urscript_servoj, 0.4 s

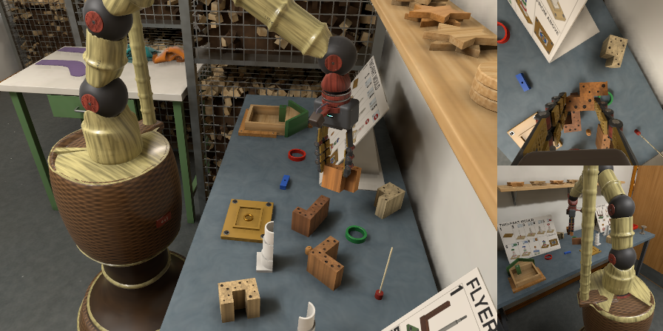R joints -16 17 25 79 3 53 -72, 655 192 159, 8 7 -99, 99 -7 8, 50. Torso joints 131. Base. Camera 947 -588 701, -48 68 -56, 82 58 -1
servoj([-0.2794, 0.2938, 0.4362, 1.3797, 0.0521, 0.9296, -1.2560])
rq_move(158)
set_torso([0.131])
set_base([0.000, 0.000, 0.0000])

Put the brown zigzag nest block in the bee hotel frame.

servoj([-0.3705, 0.2220, 0.4543, 1.4601, 0.0341, 0.9561, -1.4553])
rq_move(176)
set_base([0.000, 0.000, 0.0001])
